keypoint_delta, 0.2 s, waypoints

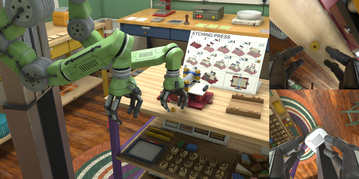R -55 518 873, 0 100 0, -81 0 -59, 48, tips 18 -32 146, 18 32 147, -18 32 146, -18 -32 147. L 158 678 1213, 3 99 -11, 96 1 29, 52, tips 19 34 147, 18 -34 147, -18 -34 147, -18 33 146. Base. Camera 715, -2 43 90, 100 4 0

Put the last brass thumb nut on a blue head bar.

R500500500504500503496500497t500499500i500500500m500500500r500500500 L501511500486500497512500504t500491500i500508500m500509500r500492500 B500500500
